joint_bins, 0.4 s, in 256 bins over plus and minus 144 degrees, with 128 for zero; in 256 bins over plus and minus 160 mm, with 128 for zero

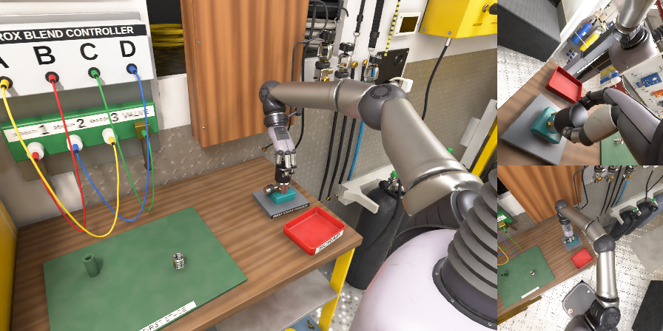R joints 116 46 43 59 -40 -109 -146, 466 -325 118, 0 0 -100, -86 52 0, 37, tips 13 14 104, 20 64 105, 4 64 106, -9 36 47. Torso joints 778. Base. Camera 96 239 553, 56 -63 -54, -74 -67 3

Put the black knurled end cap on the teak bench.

128 128 128 129 127 128 126 70 127 123 130 128 132 129 128 131 129 128 128 128 128 128 128 128
